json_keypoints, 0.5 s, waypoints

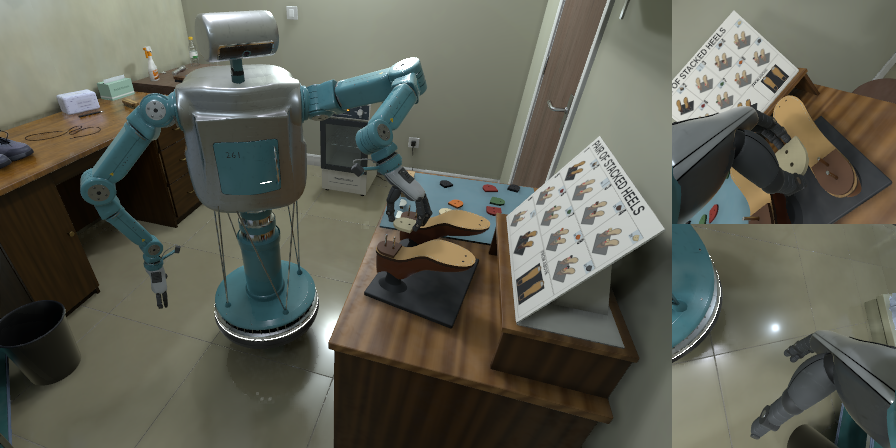R 107 -384 426, -49 -14 -86, 86 4 -50, 96, tips 15 -12 123, 21 106 124, 4 106 125. L 568 379 948, 1 0 -100, -66 -76 -1, 50, tips 14 -12 125, 24 -77 125, 7 -77 126. Base. Camera 1329 40 1476, -82 17 -55, 20 98 1
{"right": {"points": [166.8, -367.2, 528.8, 57.4, -386.2, 455.1, 157.5, -381.4, 396.6], "thumb": [15.0, -12.1, 123.0], "index": [21.2, 105.7, 124.2], "middle": [4.1, 106.4, 125.3]}, "left": {"points": [566.8, 379.1, 1068.1, 545.2, 352.6, 947.8, 591.3, 405.8, 948.4], "thumb": [14.2, -11.8, 124.6], "index": [24.0, -77.0, 125.4], "middle": [6.6, -77.4, 125.6]}, "base": [0.0, 0.0, 0.000]}

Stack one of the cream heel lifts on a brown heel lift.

{"right": {"points": [166.9, -367.2, 528.9, 57.5, -386.2, 455.1, 157.6, -381.4, 396.7], "thumb": [15.0, -12.0, 123.1], "index": [21.2, 105.6, 124.3], "middle": [4.0, 106.3, 125.3]}, "left": {"points": [573.6, 340.2, 1053.9, 557.0, 319.2, 933.7, 592.9, 361.8, 934.2], "thumb": [13.9, -18.0, 124.2], "index": [23.1, -74.2, 124.6], "middle": [6.5, -75.4, 124.5]}, "base": [0.0, 0.1, 0.000]}
